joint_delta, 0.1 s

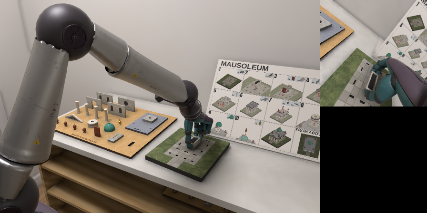R joints 29 27 6 95 23 26 -39, 586 -183 36, -1 0 -100, 100 -6 -1, 49, tips 15 14 124, 24 78 125, 6 78 125, -10 42 56, -22 41 51. Torso joints 521. Base. Camera -121 -458 486, 79 46 -40, 50 -86 0

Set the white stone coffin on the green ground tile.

R502503503502502494496485t501515498i500492499m500492498r500500500l501500501 B500500500
